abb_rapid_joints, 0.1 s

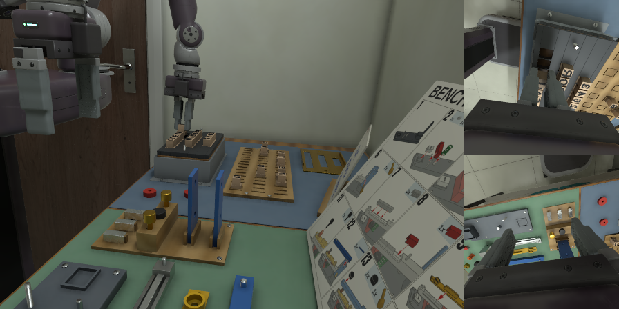R joints 10 -12 26 131 0 35 -10, 280 -226 199, 0 0 -100, -1 100 0, 94. L joints 7 12 31 124 13 18 -109, 308 206 98, -5 -7 -100, 100 1 -5, 16. Torso joints 704. Base. Camera 551 -617 292, -12 95 -30, 99 15 5
T_ROB_R: MoveAbsJ [9.5,-11.9,26.4,130.8,0.1,34.9,-10.0], vmax, fine, tool0;
T_ROB_R: g_MoveTo 94.0;
T_ROB_L: MoveAbsJ [7.4,11.5,30.5,124.3,12.6,17.6,-108.9], vmax, fine, tool0;
T_ROB_L: g_MoveTo 15.9;
Set_torso [704.0];
Set_base [0.0,0.0,0.0];

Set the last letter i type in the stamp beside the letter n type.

T_ROB_R: MoveAbsJ [9.5,-12.3,27.0,130.5,0.0,34.9,-10.0], vmax, fine, tool0;
T_ROB_L: MoveAbsJ [7.3,12.0,29.9,124.8,13.0,17.1,-109.3], vmax, fine, tool0;
T_ROB_L: g_MoveTo 0.0;
Set_base [-0.1,-0.1,0.0];
